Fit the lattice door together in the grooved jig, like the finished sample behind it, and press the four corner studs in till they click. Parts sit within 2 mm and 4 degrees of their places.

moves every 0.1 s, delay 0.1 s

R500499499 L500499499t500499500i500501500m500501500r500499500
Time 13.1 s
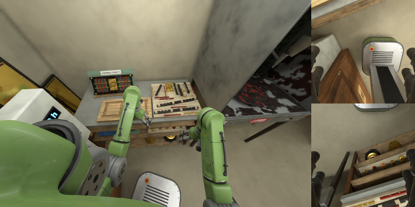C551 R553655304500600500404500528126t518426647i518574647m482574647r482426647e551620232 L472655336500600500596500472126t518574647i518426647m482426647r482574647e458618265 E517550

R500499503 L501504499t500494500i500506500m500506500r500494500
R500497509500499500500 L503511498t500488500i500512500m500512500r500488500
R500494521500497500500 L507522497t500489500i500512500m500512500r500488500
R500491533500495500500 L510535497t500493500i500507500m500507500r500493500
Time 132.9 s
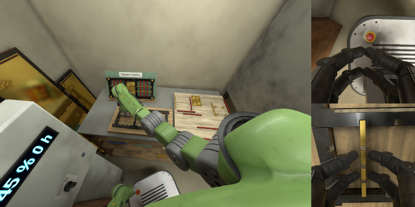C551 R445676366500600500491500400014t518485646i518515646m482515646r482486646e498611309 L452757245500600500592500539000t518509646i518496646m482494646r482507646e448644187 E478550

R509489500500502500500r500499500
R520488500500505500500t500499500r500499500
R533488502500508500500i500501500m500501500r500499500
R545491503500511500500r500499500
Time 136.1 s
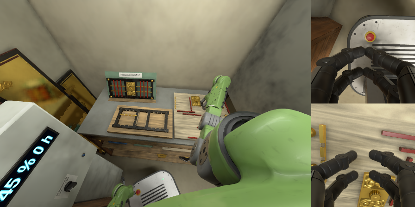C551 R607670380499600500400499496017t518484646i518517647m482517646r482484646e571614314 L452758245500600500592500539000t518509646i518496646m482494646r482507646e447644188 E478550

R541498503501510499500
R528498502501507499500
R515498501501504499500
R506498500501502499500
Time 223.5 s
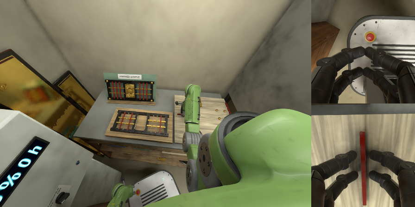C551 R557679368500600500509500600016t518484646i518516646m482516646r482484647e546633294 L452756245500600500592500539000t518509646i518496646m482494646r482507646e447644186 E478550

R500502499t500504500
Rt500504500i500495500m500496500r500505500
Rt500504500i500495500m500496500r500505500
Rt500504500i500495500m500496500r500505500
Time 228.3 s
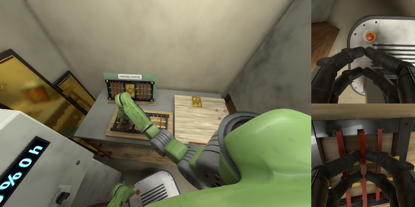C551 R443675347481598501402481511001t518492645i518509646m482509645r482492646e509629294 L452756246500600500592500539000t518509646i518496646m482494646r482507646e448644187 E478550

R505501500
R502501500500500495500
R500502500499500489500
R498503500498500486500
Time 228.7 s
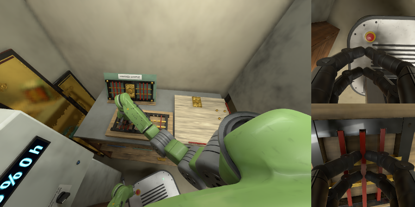C551 R444675347485599502402485510001t519492645i518509646m482509645r482492646e509629293 L452756246500600500592500539000t518509646i518496646m482494646r482507646e448644187 E478550

R497504499498500486500t500525485
R498502498499500491500
R500501497
R501501496
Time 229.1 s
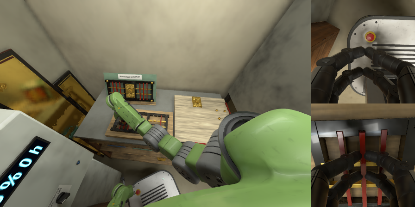C551 R443676346500600500401500511001t518492645i518509646m482509645r482492646e501623296 L452756245500600500592500539000t518509646i518496646m482494646r482507646e448644186 E478550

R501502496
R500502496
hold
R501502498
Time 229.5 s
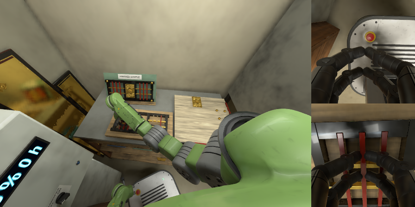C551 R443677346500600500401500511001t518492645i518509645m482509645r482492646e501623296 L452756245500600500592500539000t518509646i518496646m482494646r482507646e448644186 E478550

R501504500
hold
hold
R501500500
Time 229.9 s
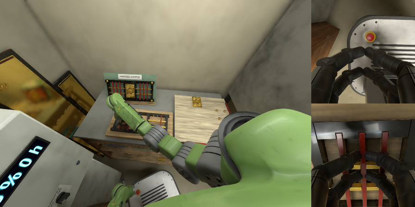C551 R443678346500600500401500511001t518492645i518509646m482509645r482492646e501623297 L452756246500600500592500539000t518509646i518496646m482494646r482507646e448644187 E478550

hold
Rt500519489i500471483m500472483r500529482
Rt500507497i500489496m500489496r500511495
Rt500499500i500500501m500501500r500499500
Rt500499500i500501500
Rt500499500i500502500m500502500r500499500
Rt500498500i500502499m500502500r500499500
Rt500497500i500503500m500503500r500497500
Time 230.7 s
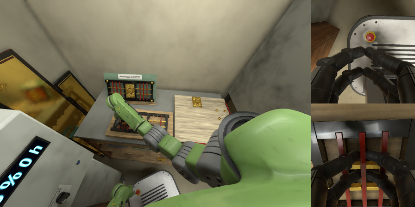C551 R443678346500600500401500511006t518489646i518511646m482512646r482490646e501623296 L452756246500600500592500539000t518509646i518496646m482494646r482507646e448644187 E478550

Ri500503500
Rt500499500i500503500m500503500
Rm500503500r500496500
R500499500i500503500m500503500
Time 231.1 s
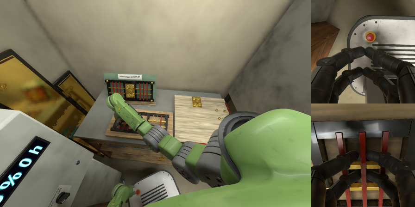C551 R443678346500600500401500511010t518486646i518512646m482512645r482489646e501623296 L452756246500600500592500539000t518509646i518496646m482494646r482507646e448644187 E478550

R500493500
R501488499m500503501r500496501
R502486499500501500500m500501501
R506488499500503500500t500499500i500501501
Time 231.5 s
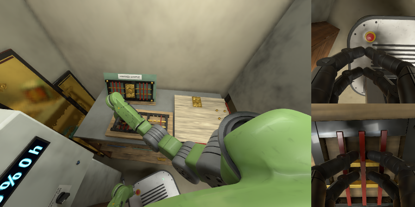C551 R443675346500600500401500511012t518487646i518515645m482515645r482486646e501622296 L452756245500600500592500539000t518509646i518496646m482494646r482507646e448644186 E478550

R516487498500510500500t500498501m500500501e510497496 Le500500499
R528487497500518500500t500497501i500501501m500501501
R542490495500527500500
R552494494500534500500r500499501
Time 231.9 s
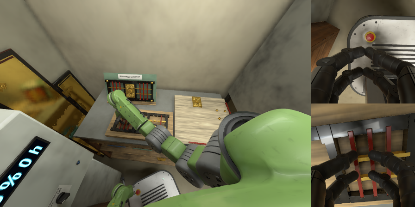C551 R449670345500600500403500524015t518485647i518516646m482516647r482485646e505622295 L452756245500600500592500539000t518509646i518496646m482494646r482507646e448644186 E478550

R557498493500537499500
R558499493499538499500
R557500494499538499500
R557500494499538499500e531503478 Le499500500
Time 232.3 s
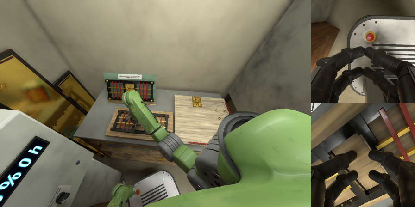C551 R473668343499600501431499573016t518484647i518516647m482516647r482484647e523629285 L452756246500600500592500539000t518509646i518496646m482494646r482507646e447644186 E478550

R557500493499538499500e530497476
R557500493500538499500e527498476 Le500498502
R555500494500536499500
R551501494499533499500
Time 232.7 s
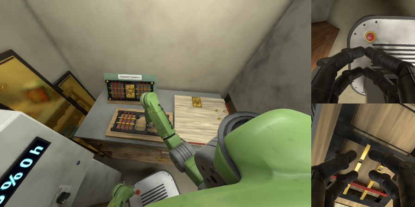C551 R493669341499600501471499596016t518484647i518516647m482516647r482484647e532630278 L452757245500600500592500539000t518509646i518496646m482494646r482507646e447645187 E478550

R539501496499526499500
R526501497500518499500
R513500499500509499500
R505500499
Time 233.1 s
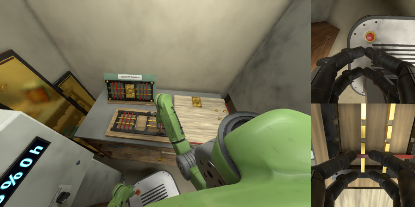C551 R510669339499600500509500600016t518484647i518516647m482516647r482484647e537631272 L452757246500600500592500539000t518509646i518496646m482494646r482507646e447645187 E478550

hold
hold
hold
hold
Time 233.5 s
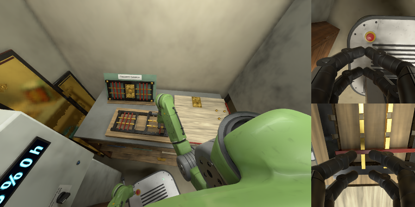C551 R511669339500600500511500599016t518484647i518516647m482516647r482484647e538631271 L452757246500600500592500539000t518509646i518496646m482494646r482507646e447645187 E478550

R501500500
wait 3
B498498500
B491492500
R501499500 B482484500
B472475499
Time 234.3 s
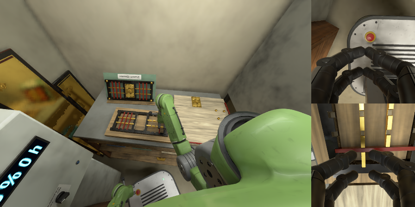C551 R512669339501600500511500599016t518484647i518516647m482516647r482484647e540631270 L454757245501600500592500539000t518509646i518496646m482494646r482507646e450644186 E478550

B464467499
B457461499
R502500499500500500500 B452458499
B450456498
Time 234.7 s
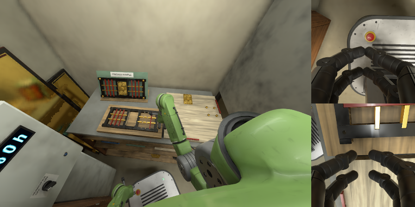C551 R512669339500600500511500599016t518484647i518516647m482516647r482484647e535631272 L452757245500600500592500539000t518509646i518496646m482494646r482507646e444645188 E478550

B450456498
B453458499
B457462499
B463467499
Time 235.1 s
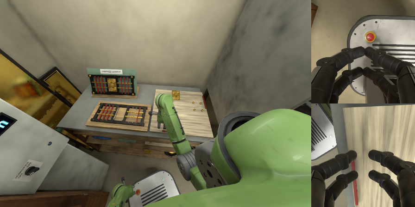C551 R511669340500600500511500599016t518484647i518516647m482516647r482484647e536631272 L451757246500600500592500539000t518509646i518496646m482494646r482507646e446645187 E478550

B470474499
B480482499
B490491500
hold
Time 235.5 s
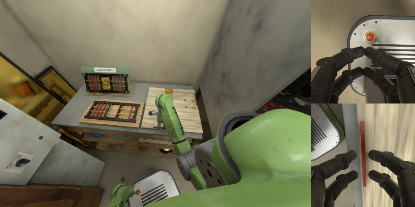C551 R510669340500600500511500599016t518484647i518516647m482516647r482484647e536631273 L450757246499600500592500539000t518509646i518496646m482494646r482507646e446645188 E478550

hold
hold
hold
hold
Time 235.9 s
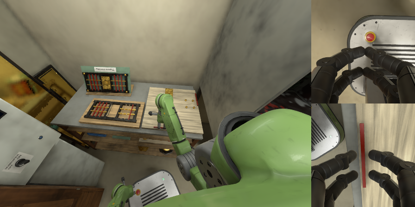C551 R512669339501600500511500599016t518484647i518516647m482516647r482484647e538631271 L453757245500600500592500539000t518509646i518496646m482494646r482507646e448645186 E478550

hold
hold
hold
R497503500
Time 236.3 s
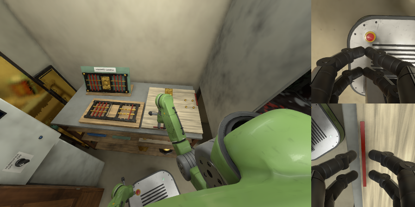C551 R511669339500600500511500599016t518484647i518516647m482516647r482484647e537631272 L452757246500600500592500539000t518509646i518496646m482494646r482507646e447645187 E478550

R494507501500499500500
R493512501
R494515501
R496518500
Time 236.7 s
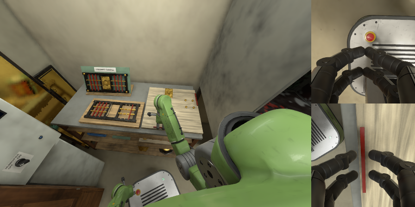C551 R509674340501600500510500599016t518484647i518516647m482516647r482484647e537634272 L452757246500600500592500539000t518509646i518496646m482494646r482507646e447645187 E478550

R499518500
R500514499
R501509499t500503500i500497500m500497500r500504500
R500505499t500505500i500495500m500494500r500506500
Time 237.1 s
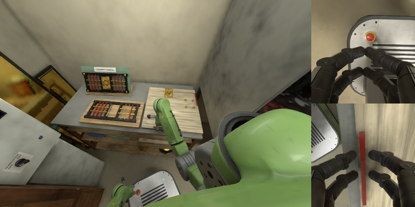C551 R508680340501600500510500599016t518484647i518516647m482516647r482484647e537637272 L452757246500600500592500539000t518509646i518496646m482494646r482507646e447645187 E478550

R500503500t500506500i500495500
R500501500t500506500i500495500m500494500r500506500
Rt500505500i500495500m500494500r500506500
Rt500501499i500498499m500498499r500502499
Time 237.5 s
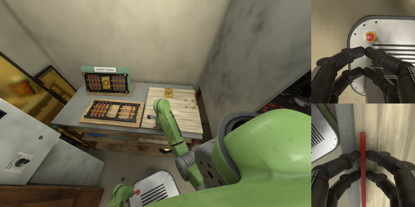C551 R508680340500600500510500599005t518490647i518512647m482511647r482489648e537638272 L452757246500600500592500539000t518509646i518496646m482494646r482507646e447645187 E478550

Rt500511494i500483492m500483492r500517491
R501501499t500521487i500469481m500470481r500531480
R501497500t500528483i500462474m500462473r500540472
R500491501500499501500r500539473
